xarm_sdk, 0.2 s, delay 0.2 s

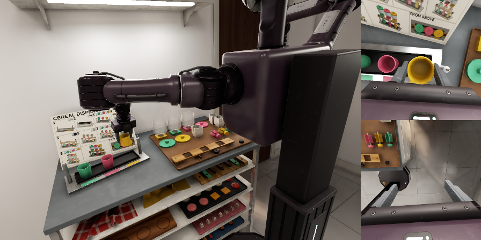R 361 -468 1210, 0 0 -100, 7 -100 0, 110. L 566 417 946, 41 7 -91, 16 -99 0, 56. Base. Camera -351 521 1355, 84 -40 -36, -46 -88 -8
right.set_servo_cartesian([361.2, -467.9, 1210.4, 180.0, -0.1, 3.9])
right.set_gripper_position(850)
left.set_servo_cartesian([566.1, 417.2, 945.8, 179.9, -24.7, 9.5])
left.set_gripper_position(435)
base.move(0.0, 0.0, 0.0)

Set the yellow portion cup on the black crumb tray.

right.set_servo_cartesian([361.0, -468.4, 1210.2, 180.1, -0.1, 3.9])
left.set_servo_cartesian([566.5, 417.9, 880.3, 180.0, -25.1, 9.7])
left.set_gripper_position(392)
